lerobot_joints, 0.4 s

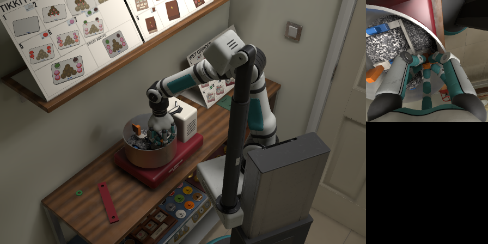R joints -43 8 121 3 55 -99, 353 290 1037, -7 -2 -100, -77 63 5, 20, tips 0 -18 146, 18 -6 146, 10 14 145, -11 15 146, -19 -7 146. Torso joints 701. Base. Camera -832 675 2286, 68 -28 -68, -37 -93 0
{"j1.pos": -43.3, "j2.pos": 7.9, "j3.pos": 121.2, "j4.pos": 2.8, "j5.pos": 54.6, "j6.pos": -99.4, "grip.pos": 13, "thumb_x.pos": 0.0, "thumb_y.pos": -17.9, "thumb_z.pos": 145.7, "index_x.pos": 17.5, "index_y.pos": -5.6, "index_z.pos": 146.1, "middle_x.pos": 9.8, "middle_y.pos": 14.4, "middle_z.pos": 145.3, "ring_x.pos": -11.2, "ring_y.pos": 15.0, "ring_z.pos": 146.0, "little_x.pos": -19.4, "little_y.pos": -7.2, "little_z.pos": 146.2, "t1.pos": 701.5, "forward.pos": 0.0, "left.pos": 0.0, "turn_left.pos": 0.0}

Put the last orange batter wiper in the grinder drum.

{"j1.pos": -43.3, "j2.pos": 4.9, "j3.pos": 119.6, "j4.pos": 2.6, "j5.pos": 59.1, "j6.pos": -99.1, "grip.pos": 15, "thumb_x.pos": 0.0, "thumb_y.pos": -17.8, "thumb_z.pos": 145.6, "index_x.pos": 17.7, "index_y.pos": -5.6, "index_z.pos": 145.6, "middle_x.pos": 14.8, "middle_y.pos": 18.4, "middle_z.pos": 148.3, "ring_x.pos": -11.7, "ring_y.pos": 15.9, "ring_z.pos": 146.5, "little_x.pos": -19.5, "little_y.pos": -7.1, "little_z.pos": 146.2, "t1.pos": 701.5, "forward.pos": -0.1, "left.pos": 0.0, "turn_left.pos": 0.0}
